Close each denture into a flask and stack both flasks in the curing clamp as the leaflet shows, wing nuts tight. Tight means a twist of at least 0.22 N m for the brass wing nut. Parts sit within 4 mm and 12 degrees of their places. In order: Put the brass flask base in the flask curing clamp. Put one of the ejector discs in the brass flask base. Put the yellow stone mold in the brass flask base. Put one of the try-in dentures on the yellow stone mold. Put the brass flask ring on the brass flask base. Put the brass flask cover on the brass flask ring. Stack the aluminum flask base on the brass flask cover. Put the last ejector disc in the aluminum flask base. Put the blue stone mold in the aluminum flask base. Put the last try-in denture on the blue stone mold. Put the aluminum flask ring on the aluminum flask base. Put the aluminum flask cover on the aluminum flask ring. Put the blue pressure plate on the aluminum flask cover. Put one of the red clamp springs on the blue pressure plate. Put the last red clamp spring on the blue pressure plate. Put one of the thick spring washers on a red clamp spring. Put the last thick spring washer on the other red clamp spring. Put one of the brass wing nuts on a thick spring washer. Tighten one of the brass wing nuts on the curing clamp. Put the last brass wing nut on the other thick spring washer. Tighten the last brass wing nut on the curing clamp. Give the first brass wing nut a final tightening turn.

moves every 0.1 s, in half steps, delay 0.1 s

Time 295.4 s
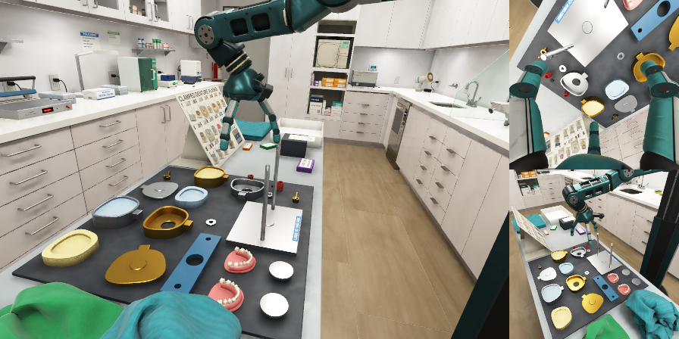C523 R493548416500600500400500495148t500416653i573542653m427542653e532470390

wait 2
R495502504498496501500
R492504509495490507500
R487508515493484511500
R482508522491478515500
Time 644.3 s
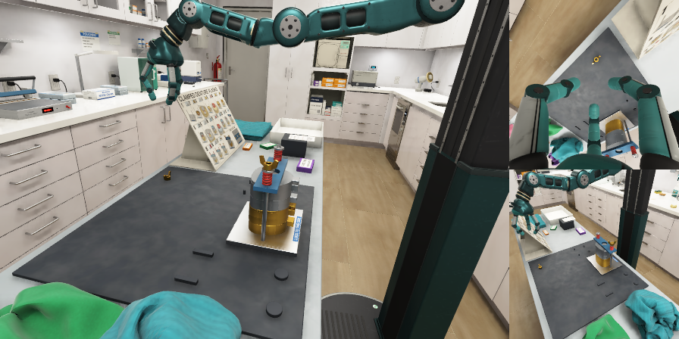C523 R432535461491600501599509508051t500466653i529517652m471517653e520484454

R500542500e500542500
R500540500e500542500
R500542500e500542500
R500542500e500542500
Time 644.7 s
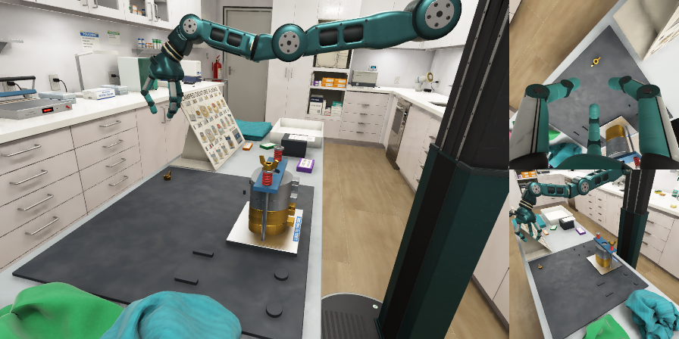C523 R433544461491600501599509508051t500466653i529517652m471517653e520493454

R500540500e500542500
R500538500e500542500
R500542500e500542500
R500540500e500542500
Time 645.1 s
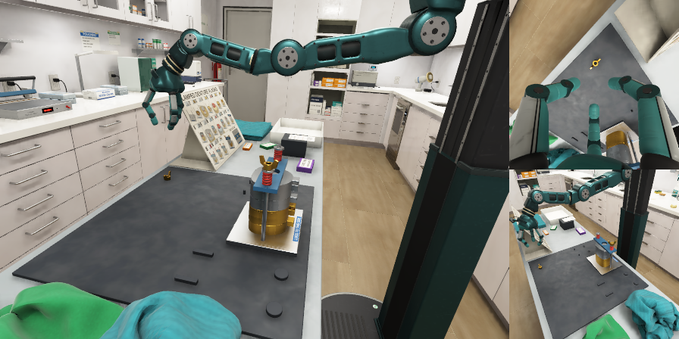C523 R432553461491600501599509508051t500466653i529517652m471517653e520502454

R500544500e500542500
R500542500e500542500
R500542500e500542500
R500542500e500544500
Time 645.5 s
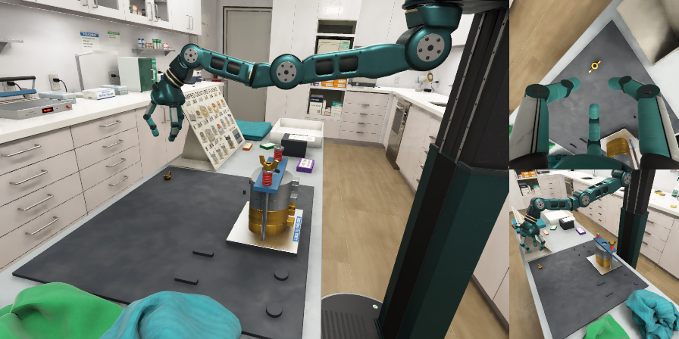C523 R432562461491600501599509508051t500466653i529517652m471517653e520511454

R500544500e500546500
R500544500e500546500
R500546500e500546500
R500546500e500546500
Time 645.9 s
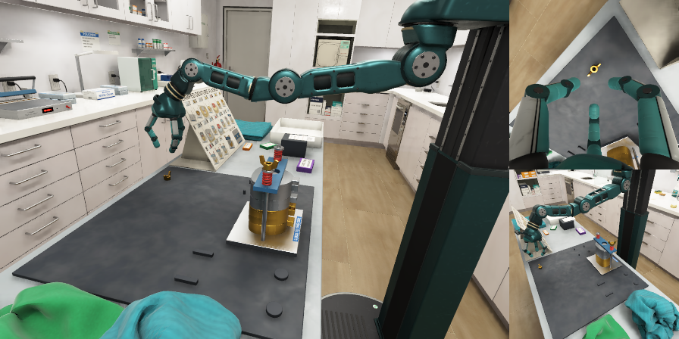C523 R432571461491600501599509508051t500466653i529517652m471517653e520520454

R500546500e500546500
R500546500e500546500
R500544500e500546500
R500540500e500546500
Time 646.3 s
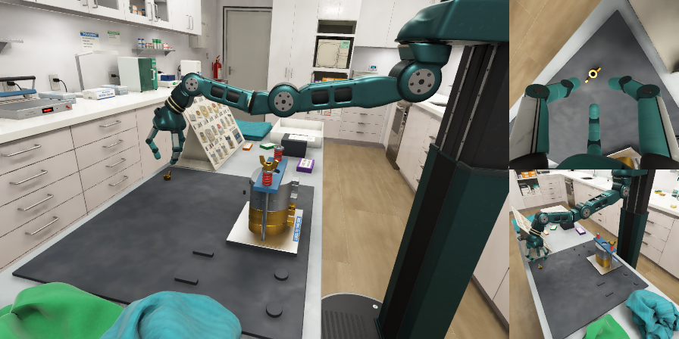C523 R432581461491600501599509508051t500466653i529517652m471517653e520530454

R500532500e500542500
R500522500e500528500
R500512500
hold
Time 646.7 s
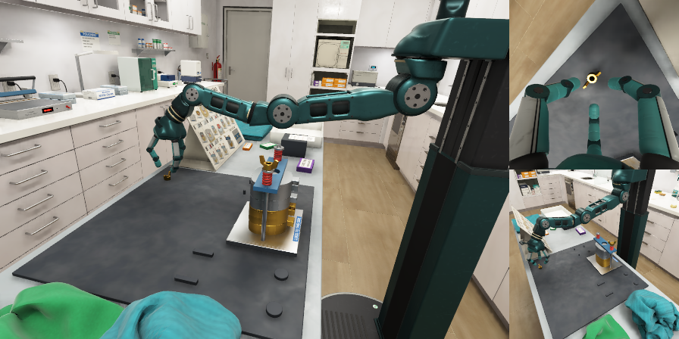C523 R432587461491600501599509508051t500466653i529517652m471517653e520538454

hold
hold
hold
R500512500t500501500i499500500m501500500
R500522500
